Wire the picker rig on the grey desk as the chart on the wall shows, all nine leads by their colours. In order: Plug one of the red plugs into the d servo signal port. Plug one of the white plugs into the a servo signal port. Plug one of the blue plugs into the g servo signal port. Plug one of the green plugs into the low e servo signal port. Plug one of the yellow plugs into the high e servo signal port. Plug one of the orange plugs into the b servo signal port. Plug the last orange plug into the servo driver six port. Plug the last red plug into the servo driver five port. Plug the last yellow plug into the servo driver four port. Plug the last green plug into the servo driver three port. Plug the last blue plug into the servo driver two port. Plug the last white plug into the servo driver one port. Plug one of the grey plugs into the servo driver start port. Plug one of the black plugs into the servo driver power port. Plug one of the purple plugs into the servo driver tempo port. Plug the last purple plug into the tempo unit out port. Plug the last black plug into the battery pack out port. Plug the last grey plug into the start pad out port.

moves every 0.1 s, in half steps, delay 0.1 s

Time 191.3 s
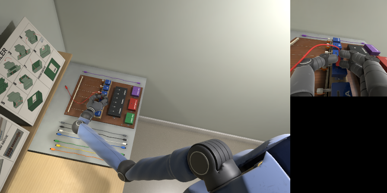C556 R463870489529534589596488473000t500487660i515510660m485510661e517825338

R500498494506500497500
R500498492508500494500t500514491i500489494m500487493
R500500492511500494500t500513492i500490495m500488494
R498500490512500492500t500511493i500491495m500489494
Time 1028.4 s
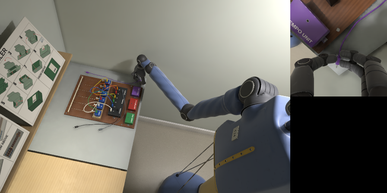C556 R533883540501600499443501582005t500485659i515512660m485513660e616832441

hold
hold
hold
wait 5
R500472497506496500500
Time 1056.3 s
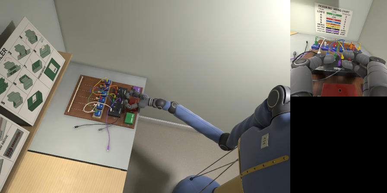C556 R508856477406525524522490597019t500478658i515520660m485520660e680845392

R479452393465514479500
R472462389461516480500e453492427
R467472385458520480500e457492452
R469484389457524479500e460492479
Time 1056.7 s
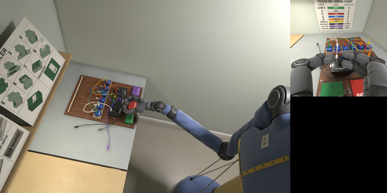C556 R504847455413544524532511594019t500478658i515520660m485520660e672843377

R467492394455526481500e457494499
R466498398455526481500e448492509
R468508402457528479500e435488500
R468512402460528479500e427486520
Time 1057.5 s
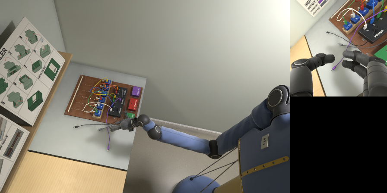C556 R491853414441579516573544553019t500478658i515520660m485520660e647838384

R473542426470530464500e389458550
R475548433473530461500e384452546
R478558444477528457500e384446534
R481564453480526454500
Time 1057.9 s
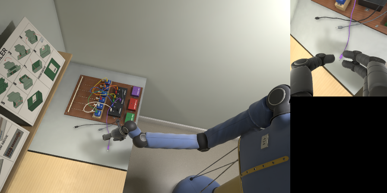C556 R486864399465593509591532526019t500478658i515520660m485520660e625829392

R486564468483520457500
R491558481489514462500
R495546493493510472500
R500530500496506480500
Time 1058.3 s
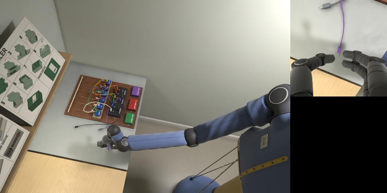C556 R484878393494600502599506511019t500478658i515520660m485520660e608819391

R503516500
hold
hold
R503496500500500500500
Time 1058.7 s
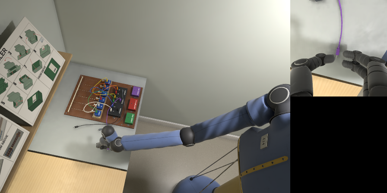C556 R484882393500600500600500509019t500478658i515520660m485520660e606817390

hold
R500498500
R500500503
R500502506
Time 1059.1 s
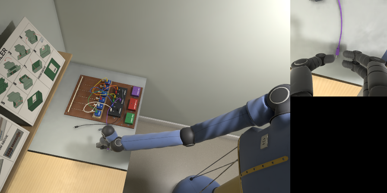C556 R484882393500600500600500509019t500478658i515520660m485520660e605817390

R499502507
R499502507
R499502507500498500500
R500502506
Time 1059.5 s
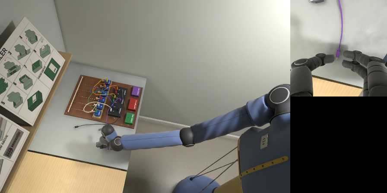C556 R483883395500600500600500509019t500478658i515520660m485520660e605817390

R499502507
R500504508
R502504507
R500502506
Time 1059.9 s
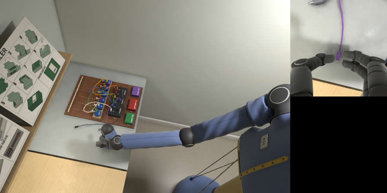C556 R483884397501600500600499510019t500478658i515520660m485520660e605816389

R499502507
R499502507
R501502501
R501504496
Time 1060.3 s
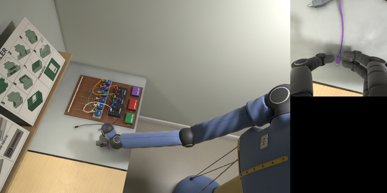C556 R482886399500600500600500510019t500478658i515520660m485520660e604816389

R502504491
R502504491
R503504494
R503504494
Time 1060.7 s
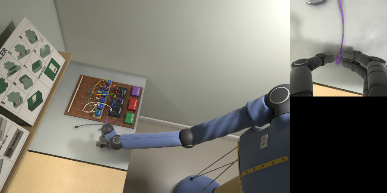C556 R482887398500600500600500510019t500478658i515520660m485520660e604816387

R503504494
R503504494
R503504494
R501496499i500501500
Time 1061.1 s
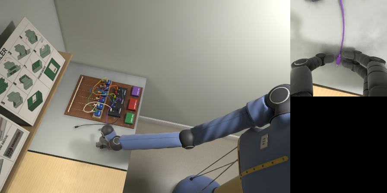C556 R482889397500600500600500510019t500478658i515519660m485520660e604816386

R503496500
hold
hold
hold
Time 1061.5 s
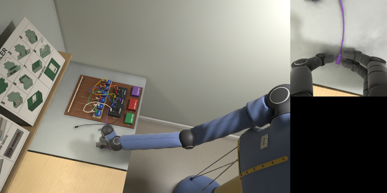C556 R483889397500600500600500510019t500479658i515520660m485520660e604816386

hold
Rt500505500i500495500m500495500
R503498500
R503498500499502501500i500495500m500495500
Rt500503500i500495500m500495500
R501500499t500503500i500495500m500495500
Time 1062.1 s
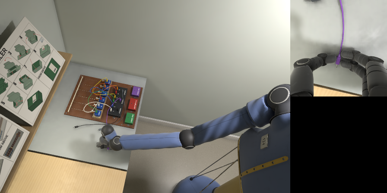C556 R483889397500600499600500509009t500483658i515515660m485515660e605817386

Rt500503500i500495500m500495500
Rt500500499i500499500m500499500
Rt500502499i500498499m500497499
R501502499t500505498i500496498m500496498
Rt500505498
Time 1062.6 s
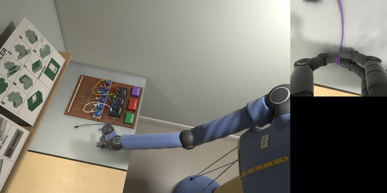C556 R483889397500600499600500509006t500484658i515512660m485512660e605816386

R501498499m500496498
R501494499
R501486499
R503478497
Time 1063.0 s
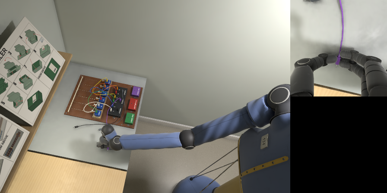C556 R483888397500600499600500509005t500485658i515512660m485512660e605816386

R503474497t500503499i500497499m500497499
R503476500
R501482499
Rm500496498
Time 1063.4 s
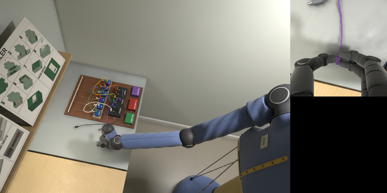C556 R483884397500600499600501509005t500485659i515511660m485512660e605817389

hold
hold
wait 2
R500496500
hold
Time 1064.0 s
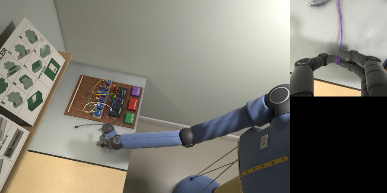C556 R483884397500600499600500509004t500485659i515511660m485512660e605816389

hold
hold
hold
R504474501503494508500
R507450507504490520500
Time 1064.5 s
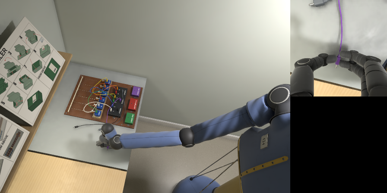C556 R482883397499600499600501509004t500485659i515511660m485512660e604816389

R515430516505486530500
R518414522507480537500t500505498i500497499m500496498
R520402529513474539500t500505497m500495498
R520394540520472540500i500496498
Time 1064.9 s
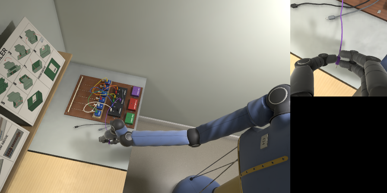C556 R485865402473596503593525525004t500485659i515511660m485512660e622828394

R522396547527470539500t500505497
R522402553531470537500
R522410559534470537500e581536480
R522416564537472534500e582532464
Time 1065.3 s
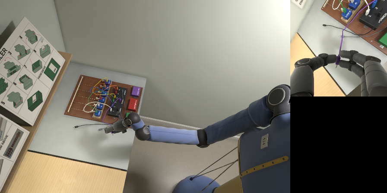C556 R488844414447584513576540552004t500485659i515511660m485512660e638835395

R525422570540474534500e579528456
R526426575542474531500e577524449
R527434580545474531500e578522457
R527438585546476529500e574518473
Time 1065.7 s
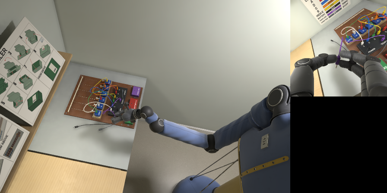C556 R493828430427565523555535576004t500485659i515511660m485512660e654840389

R529444592546478529500e574518503
R532446598548480528500e575516537
R535454603548480528500e576512568
R535460606548482525500e579506592
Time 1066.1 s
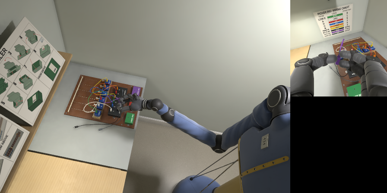C556 R499817451414541529538514592004t500485659i515511660m485512660e669844396

R537468610546484524500e579498606
R538476612543486521500e578492607
R541486614540488521500e575486605
R543496613536488520500
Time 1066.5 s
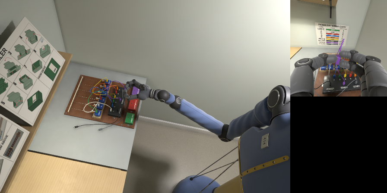C556 R506812475406519530528489595004t500485659i515511660m485512660e685842417

R544510611533490517500
R545522610529494516500
R548538604523496516500
R548552596518496516500
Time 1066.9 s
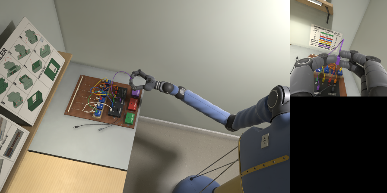C556 R515816498404503527525472593004t500485659i515511660m485512660e697838432

R544572582511494515500
R541586568503494514500
R533602547496494510500t500504498i500497499m500496498e512492519
R525610529493494507500
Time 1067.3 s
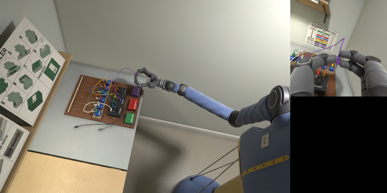C556 R523831512403493523524471593004t500485659i515511660m485512660e702836437

R516614512490496505500
R510614501490498502500
R504596496490498499500
R501576496491500498500
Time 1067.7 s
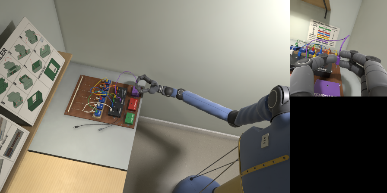C556 R526858515402491520521479595004t500485659i515511660m485512660e700837436

R501554496493500499500
R501536496494500497500
R500516497
R500504497
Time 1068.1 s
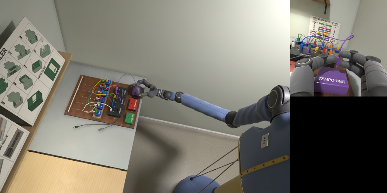C556 R525867515402493520521482596004t500485659i515511660m485512660e697837435

hold
hold
hold
hold
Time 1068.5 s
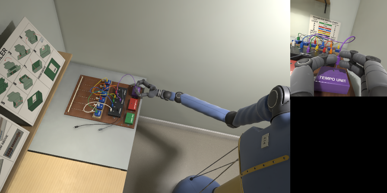C556 R525867515402494520521482596004t500485659i515511660m485512660e697837435

R503496497
R501496496
hold
hold
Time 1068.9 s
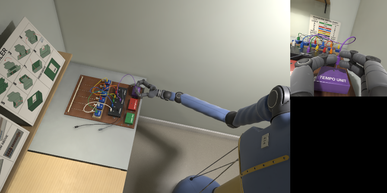C556 R525867514402494520521482596004t500485659i515511660m485512660e697837435

hold
hold
hold
hold
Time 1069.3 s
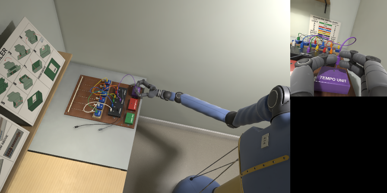C556 R525867514402494520521482596004t500485659i515511660m485512660e697837435

hold
hold
hold
hold
